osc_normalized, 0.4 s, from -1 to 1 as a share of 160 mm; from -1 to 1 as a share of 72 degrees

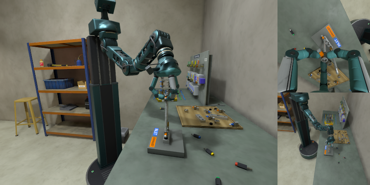R 693 -22 207, 1 2 -100, -92 40 0, 19, tips 0 -19 136, 15 9 136, -14 8 136. Base. Camera 1047 -380 342, -82 53 -20, 55 84 -3

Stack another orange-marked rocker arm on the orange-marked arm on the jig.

[0.007, 0.004, -0.105, 0.054, -0.060, 0.000, 0.95, 0.000, 0.000, 0.000, 0.000, 0.000, 0.000, 0.000, 0.000, 0.000, 0.000, 0.000, 0.000]
